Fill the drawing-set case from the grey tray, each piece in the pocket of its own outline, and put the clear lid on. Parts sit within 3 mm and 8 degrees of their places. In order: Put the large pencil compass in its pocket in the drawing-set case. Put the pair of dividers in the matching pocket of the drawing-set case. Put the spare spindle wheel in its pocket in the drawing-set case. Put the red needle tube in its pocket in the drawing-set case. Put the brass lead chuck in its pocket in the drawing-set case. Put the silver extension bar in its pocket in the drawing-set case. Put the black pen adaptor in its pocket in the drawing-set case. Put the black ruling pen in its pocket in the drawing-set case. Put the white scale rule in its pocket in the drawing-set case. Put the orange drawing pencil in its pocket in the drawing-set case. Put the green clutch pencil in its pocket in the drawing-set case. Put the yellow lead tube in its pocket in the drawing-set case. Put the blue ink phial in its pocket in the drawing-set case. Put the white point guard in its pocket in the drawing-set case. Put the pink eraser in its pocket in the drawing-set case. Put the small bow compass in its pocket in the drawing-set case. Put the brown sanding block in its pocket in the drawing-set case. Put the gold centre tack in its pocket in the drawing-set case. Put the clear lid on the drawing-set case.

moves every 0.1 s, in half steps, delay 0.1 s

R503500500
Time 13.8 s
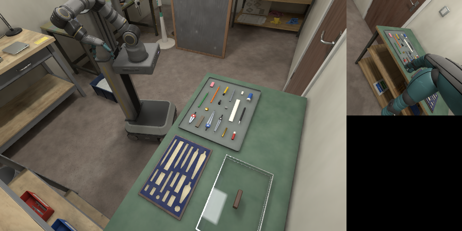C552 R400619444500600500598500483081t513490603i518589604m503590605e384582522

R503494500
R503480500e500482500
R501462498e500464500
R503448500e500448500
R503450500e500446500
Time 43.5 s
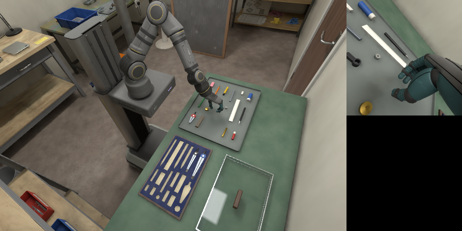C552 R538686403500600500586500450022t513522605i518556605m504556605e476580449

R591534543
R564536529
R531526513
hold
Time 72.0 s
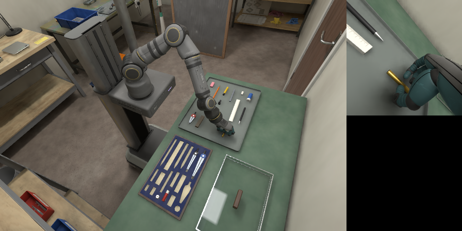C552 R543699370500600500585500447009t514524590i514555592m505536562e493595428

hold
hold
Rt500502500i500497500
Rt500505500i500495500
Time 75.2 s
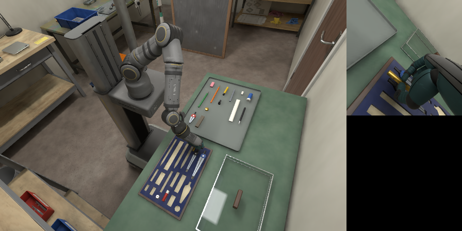C552 R502689346500600500585500447000t515529590i516546592m505537554e486587414

R377500428e480524419
R377500428e477528417
R377500428e469530415
R377502428e463536414
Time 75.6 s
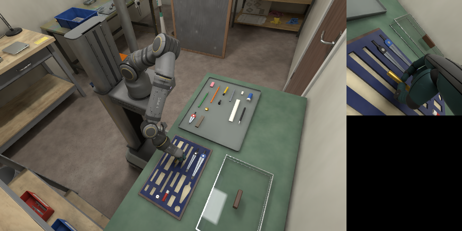C552 R481689333500600500585500447000t515529590i516546592m505537554e483591400

R381508430e456542414
R391520436e455548418
R414530450
R442534466
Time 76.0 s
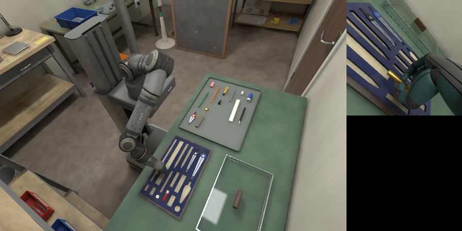C552 R461691322500600500585500447000t515529590i516546592m505537554e476598386

R470526483
hold
hold
hold
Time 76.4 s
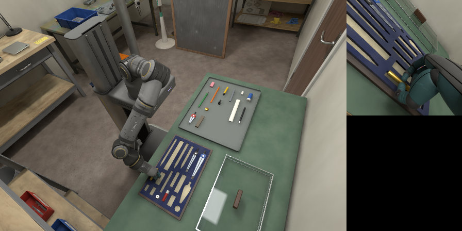C552 R455696319500600500585500447000t515529590i516546592m505537554e472603379

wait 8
R500500500506502496500
R500502500511504493500
R500504500511504493500
R500506500
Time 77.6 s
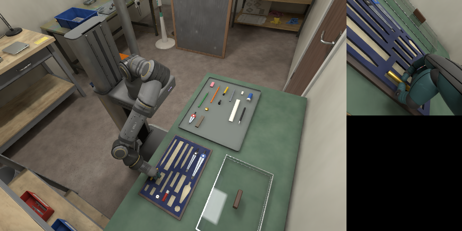C552 R455696319501600501584500446000t515529590i516546592m505537554e471603378

hold
R500504500t501503499i500497499
Rt500501500i500499500
Rt500499500i500501500
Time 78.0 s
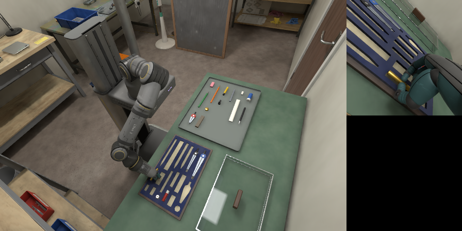C552 R455697319503600505584500445000t515529590i516546592m505537554e470604377

R502500501t500498500
Rt500498500i500502500
Rt500495500i500507500m500500502
Rt500497500i499507500m500499505
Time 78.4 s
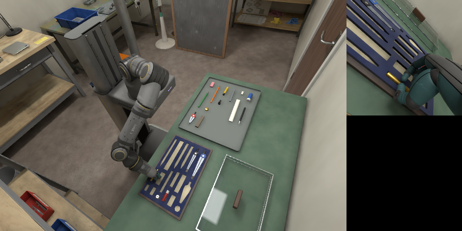C552 R455697319503600505584500445002t515528590i516547592m505537554e470604377

Rt500499500m500500505
Rm500500505
hold
Rm500500502
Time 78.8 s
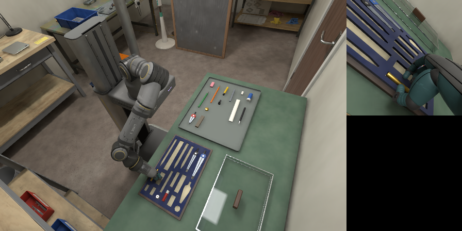C552 R456697319503600505584500445007t515525590i515554592m505537560e470604377

hold
Rm500500501
hold
R500498500
R500490500495500502500
R503480503491500507500
R510466512491500507500
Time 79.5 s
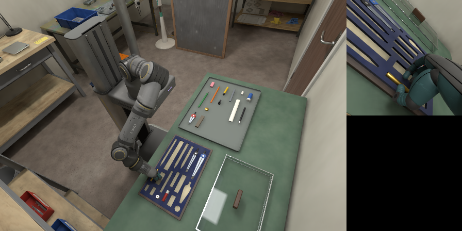C552 R455696319503600504584500445007t515525590i515554592m505537562e470604378

R524460523494500504500t500498500i500502499
R545466546
R566478566500498500500e538456567
R583488587i499500500e541456581
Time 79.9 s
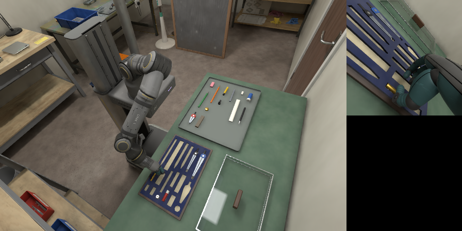C552 R460690324500600500584500445009t515524590i515555591m505537562e474598384

R593494595500496500500e538456588
R598498601e530454594
R598500599e522456593
R598500601502498501500e514460592
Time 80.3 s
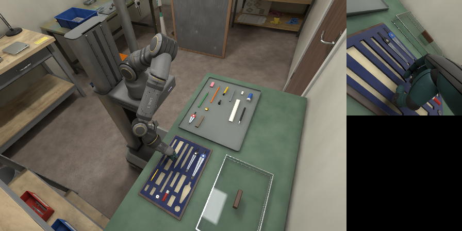C552 R476689340500600499585500447010t515524590i514555591m505537562e480590398

R596500600502496501500e506462591
R596500600e497466590
R596500598e492470586
R598500599501498498500e487474583
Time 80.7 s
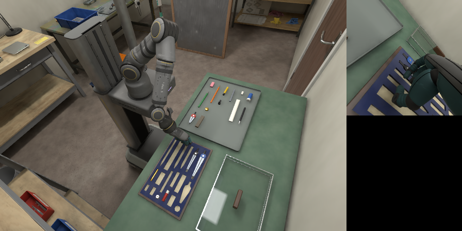C552 R492689357500600500585500448010t515524590i514555591m505537562e482583414

R598500599501496498500e485478577
R598500601e484484573
R596500598500496500500e486488569
R596500598e487494565
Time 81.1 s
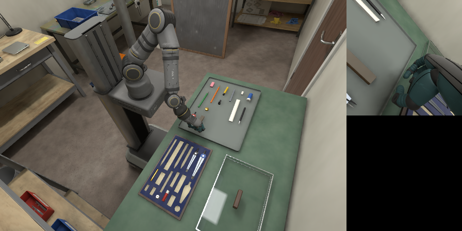C552 R509689374500600500586500449010t515524590i514555591m505537562e480579428

R598500599e491500561
R598498599500498500500e492504557
R598498601500496500500e496508552
R596500598e498512546
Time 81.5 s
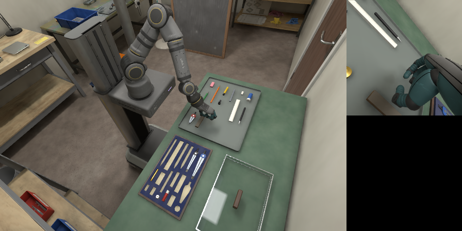C552 R526689391500600500587500450010t515524590i514555591m505537562e478579439

R596500598e503516539
R596500598501498498500e507518534
R596498598501496498500e511520527
R596498598
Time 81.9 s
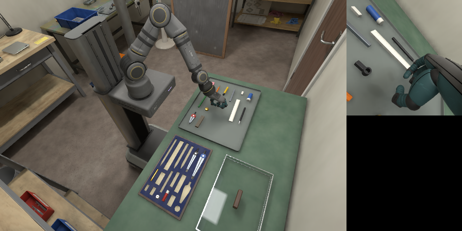C552 R542689408500600500588500452010t515524590i514555591m505537562e478581446

R596500598
R593510595502498501500
R585522588
R567534567501496498500e534550512
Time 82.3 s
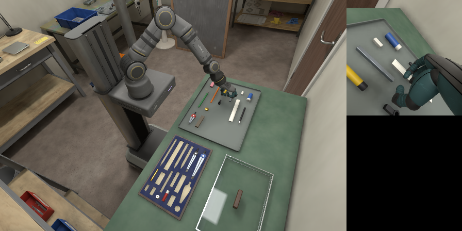C552 R559690425499600500588500453010t515524590i514555591m505537562e481586450

R545536546501498498500e528544512
R524526521e518530509
Re508514507
hold
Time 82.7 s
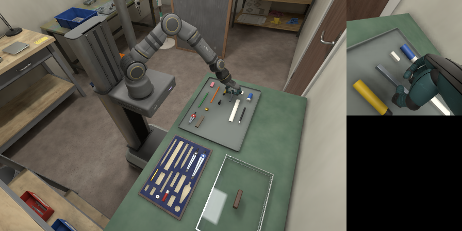C552 R566696433499600500589500454010t515524590i514555591m505537562e487593452

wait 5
R499498497
hold
hold
R499502496
R498508493500498500500
R498512493
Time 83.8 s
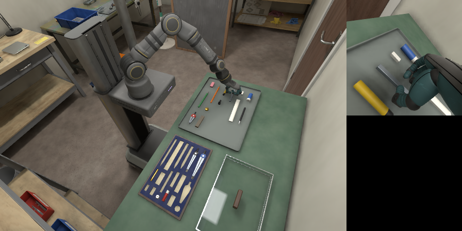C552 R566696433500600500589500454010t515524590i514555591m505537562e487594452

R499514496
R499512497
R499510497
R499506497
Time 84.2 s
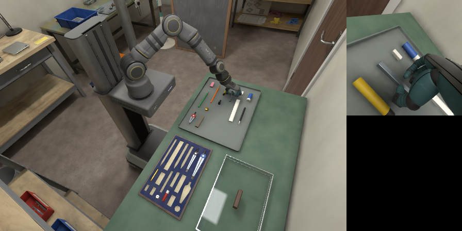C552 R566698432500600500589500455010t515524590i514555591m505537562e488595453

hold
hold
Rt500502500i500498500
Rt500505500i500496500
Ri500496500
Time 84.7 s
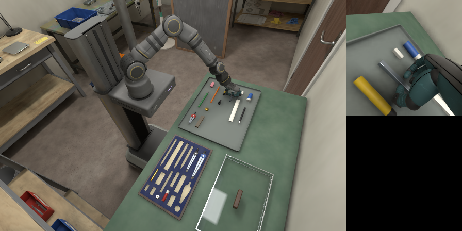C552 R566699432500600500589500455010t515524590i514555591m505537562e488596453

Ri501495500
Ri501495500
Ri501495500
Rt500501500i500495500
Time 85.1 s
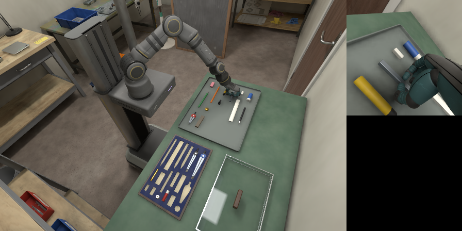C552 R566699432500600500589500455002t515528590i515549591m505537562e488596453

Rt500499500i500499500
Rt500502498i500498498m500500499
Rm500500497
Rt501505498i501496498
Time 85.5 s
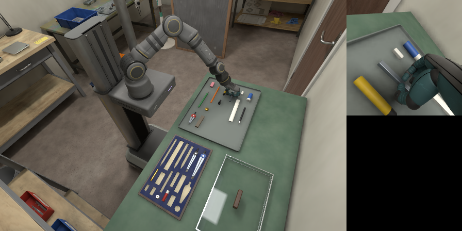C552 R566699432500600500589500455001t515528590i516547591m505537562e488596453

Rm500500497
Rm500500497
Rt500503499
Rm500500497
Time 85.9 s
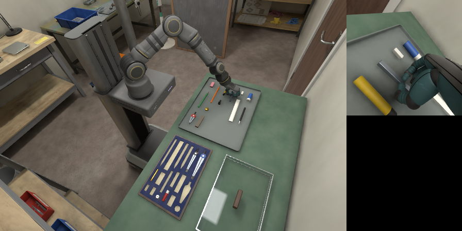C552 R566699432500600500589500455000t515529590i516547591m506537558e488596453

hold
hold
R501492498
R499482497
R492470487501500498500
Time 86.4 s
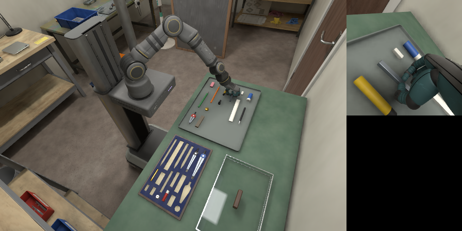C552 R566699432500600500589500455000t515529590i516547591m506537555e488596453

R482460472
R467454444
R451454419500502500500
R437466397
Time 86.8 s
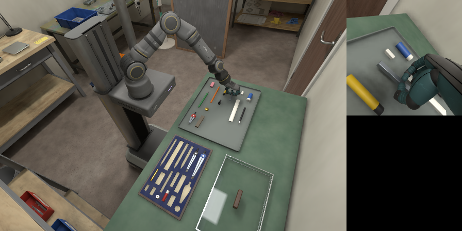C552 R564693428501600500589499455000t515529590i516547591m506537555e485591451

R430480388
R427494384499502502500
R426498382
R425500384
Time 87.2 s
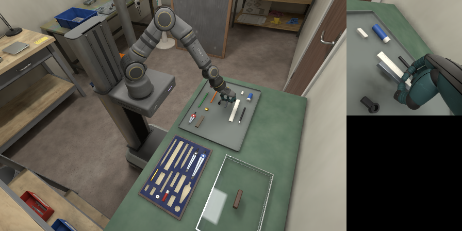C552 R553689411501600500589499454000t515529590i516547591m506537555e482583443

R423498383500502500500e494484447
R422500385
R422500387500504500500
R421500389
